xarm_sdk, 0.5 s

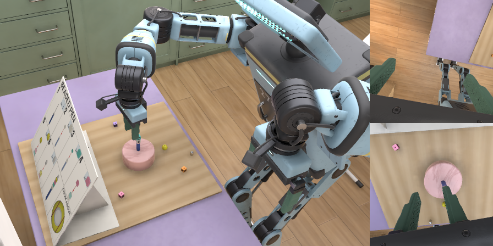R 555 -127 189, 1 0 -100, 11 -99 0, 36. L 440 351 458, 0 0 -100, 0 -100 0, 110. Base. Camera 839 694 1109, -35 -61 -71, -90 44 6
right.set_servo_cartesian([555.3, -127.4, 189.0, -179.9, -0.5, 6.5])
right.set_gripper_position(279)
left.set_servo_cartesian([440.1, 350.9, 457.6, -180.0, -0.1, 0.0])
left.set_gripper_position(850)
base.move(0.0, 0.0, 0.0)

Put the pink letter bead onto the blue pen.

right.set_servo_cartesian([622.5, -55.5, 104.2, -180.1, -0.3, 20.8])
left.set_servo_cartesian([440.6, 351.2, 457.0, -180.0, -0.1, 0.0])
base.move(0.0, -0.1, 0.0)
